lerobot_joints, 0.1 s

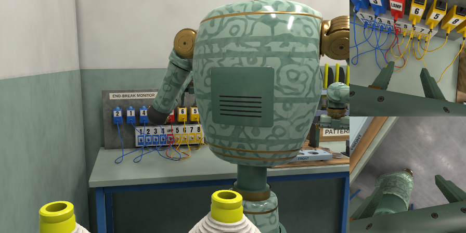R joints 36 50 -57 115 89 -110 90, 363 -242 133, 0 0 -100, 0 -100 0, 110. L joints 4 29 11 141 90 -163 114, 357 391 282, 41 29 -87, 57 -82 -1, 55. Torso joints 414. Base. Camera -1039 -239 470, 88 45 -17, 45 -89 -1
{"right_j1.pos": 36.5, "right_j2.pos": 49.6, "right_j3.pos": -57.3, "right_j4.pos": 114.9, "right_j5.pos": 88.7, "right_j6.pos": -110.0, "right_j7.pos": 90.2, "right_grip.pos": 100, "left_j1.pos": 3.6, "left_j2.pos": 29.3, "left_j3.pos": 10.8, "left_j4.pos": 141.3, "left_j5.pos": 89.6, "left_j6.pos": -162.9, "left_j7.pos": 113.9, "left_grip.pos": 50, "t1.pos": 414.3, "forward.pos": 0.0, "left.pos": 0.0, "turn_left.pos": 0.0}

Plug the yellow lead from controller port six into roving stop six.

{"done": true}
